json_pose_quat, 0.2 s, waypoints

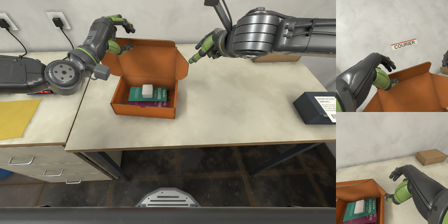R 521 -91 227, 31 53 -79, 88 -48 3, 50, tips 14 14 124, 24 79 125, 6 79 125, -10 40 66, -21 39 60. L 539 117 269, 69 -52 -51, -58 2 -81, 27, tips 15 -25 124, 25 -67 125, 6 -67 125, -10 -42 59, -22 -41 54. Base. Head 0 55. Camera 96 0 514, 57 0 -82, 0 -100 0
{"right": {"position": [0.521, -0.091, 0.227], "rotation": [0.157, -0.810, -0.486, -0.288], "gripper": 0.050, "thumb": [0.014, 0.014, 0.124], "index": [0.024, 0.079, 0.125], "middle": [0.006, 0.079, 0.125], "ring": [-0.010, 0.040, 0.066], "little": [-0.021, 0.039, 0.060]}, "left": {"position": [0.539, 0.117, 0.269], "rotation": [0.143, -0.512, 0.701, -0.476], "gripper": 0.027, "thumb": [0.015, -0.025, 0.124], "index": [0.025, -0.067, 0.125], "middle": [0.006, -0.067, 0.125], "ring": [-0.010, -0.042, 0.059], "little": [-0.022, -0.041, 0.054]}, "base": [0.000, 0.000, 0.000], "head": [0.001, 0.960]}

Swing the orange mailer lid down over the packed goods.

{"right": {"position": [0.526, -0.091, 0.227], "rotation": [0.173, -0.770, -0.554, -0.263], "gripper": 0.049, "thumb": [0.015, 0.014, 0.124], "index": [0.023, 0.079, 0.125], "middle": [0.006, 0.080, 0.125]}, "left": {"position": [0.519, 0.130, 0.293], "rotation": [0.143, -0.509, 0.702, -0.478], "gripper": 0.036, "thumb": [0.015, -0.021, 0.124], "index": [0.024, -0.072, 0.126], "middle": [0.006, -0.072, 0.126], "ring": [-0.010, -0.041, 0.064], "little": [-0.021, -0.040, 0.057]}, "head": [-0.001, 0.958]}
